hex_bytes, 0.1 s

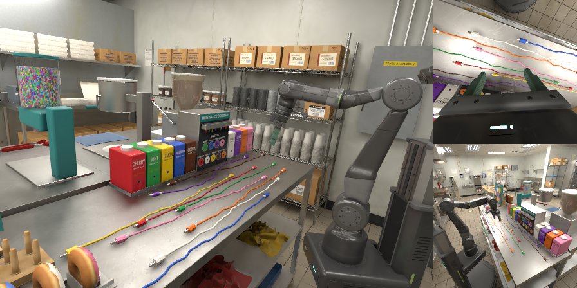R 266 239 1075, -20 98 5, -24 0 -97, 84. Base. Camera 471, 2 25 97, 100 -7 0

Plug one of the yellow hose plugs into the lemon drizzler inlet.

7937C48B582670F8A2989800800800
